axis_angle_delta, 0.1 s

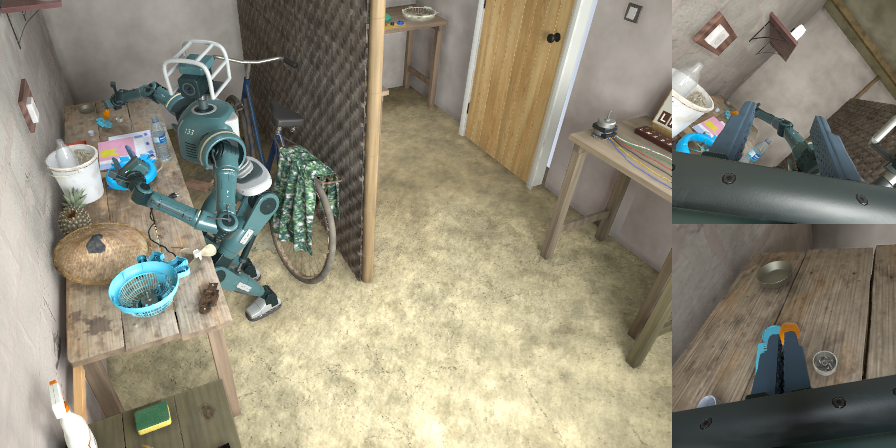R 261 -973 127, 24 -85 -46, -96 -27 -1, 4. L 402 150 406, 1 -96 27, -81 15 57, 55. Base. Camera 605 1932 1349, -42 -67 -62, -84 53 -1

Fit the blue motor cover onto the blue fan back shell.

right position: 0.6 0.4 0.2; rotation: 0.86 0.37 0.34 1.3; gripper: 0.0
left position: 0.0 0.0 0.0
base: 0.0 0.0 0.0
